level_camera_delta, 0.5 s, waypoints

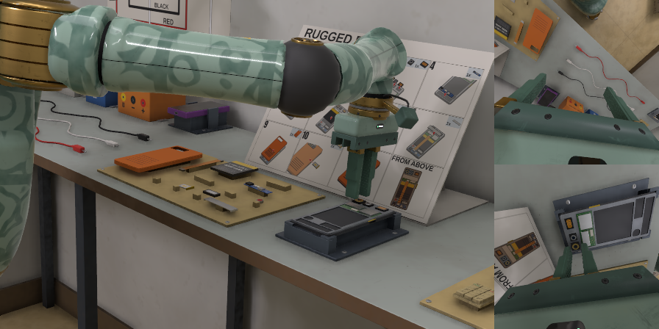R 192 380 1166, -5 100 -5, -71 -7 -70, 19. L -306 122 1540, 1 100 0, -93 1 37, 110. Camera 429, 1 29 96, 100 -4 0

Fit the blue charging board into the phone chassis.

R437485545503437501525 L500500500
